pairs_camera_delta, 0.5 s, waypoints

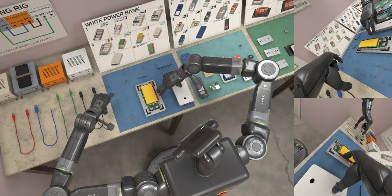R 121 -45 1310, 0 32 95, -94 32 -11, 96, tips 15 -12 123, 24 106 124, 6 106 126, -10 41 66, -21 39 59. L -187 28 1240, 10 9 99, -33 94 -5, 50, tips 15 -3 125, 16 -91 125, 7 -44 74, -10 -40 66, -22 -39 59. Base. Camera 1279, -1 -33 -94

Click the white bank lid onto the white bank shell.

R: position x=+62 y=-5 z=+12 rotation rx=-0.4 ry=+0.3 rz=-0.7 thumb thumb_x=+0 thumb_y=+0 thumb_z=+0 index index_x=+0 index_y=+0 index_z=+0 middle middle_x=+0 middle_y=+0 middle_z=+0 ring ring_x=+0 ring_y=+0 ring_z=+0 little little_x=+1 little_y=+0 little_z=+0 | L: position x=+0 y=+0 z=+0 rotation rx=-0.1 ry=+0.0 rz=+0.0 grip=+1 thumb thumb_x=+0 thumb_y=+0 thumb_z=+0 middle middle_x=+0 middle_y=+0 middle_z=-1 ring ring_x=+0 ring_y=+0 ring_z=-1 little little_x=+1 little_y=+0 little_z=+0 | base forward=+0 left=+0 turn_left=+0.0
